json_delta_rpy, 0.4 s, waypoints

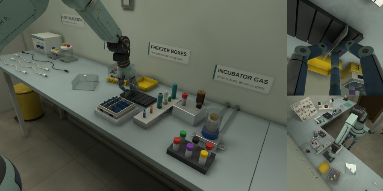R 622 69 44, 31 1 -95, -4 100 0, 15, tips 0 -16 147, 13 8 147, -13 8 146. Base. Camera -2 -529 469, 68 56 -47, 65 -76 4

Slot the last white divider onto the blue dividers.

{"arm": {"position": {"x": 0.2, "y": 0.1, "z": -0.4}, "rotation": {"roll": 0.1, "pitch": -0.3, "yaw": 0.0}, "grip": 0.04, "thumb": {"thumb_x": 0.0, "thumb_y": 5.0, "thumb_z": 0.0}, "index": {"index_x": -4.0, "index_y": -3.0, "index_z": 0.0}, "middle": {"middle_x": 4.0, "middle_y": -2.0, "middle_z": 0.0}}, "base": {"forward": 0.0, "left": 0.6, "turn_left": 0.0}}
